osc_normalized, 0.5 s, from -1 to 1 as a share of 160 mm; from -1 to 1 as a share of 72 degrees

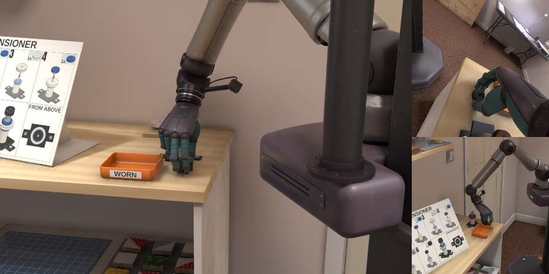R 480 171 815, 0 0 -100, -73 68 0, 26, tips 15 23 124, 24 64 125, 6 64 126, -10 42 58, -22 41 53. Base. Camera -649 593 1266, 88 -37 -30, -39 -92 0

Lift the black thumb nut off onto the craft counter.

[0.002, -0.003, 0.046, 0.000, -0.002, 0.004, 0.31, -0.003, -0.070, 0.008, 0.007, 0.051, 0.005, 0.001, 0.048, 0.009, 0.000, 0.000, 0.000, 0.000, 0.000, 0.000, 0.000, 0.000, 0.000]
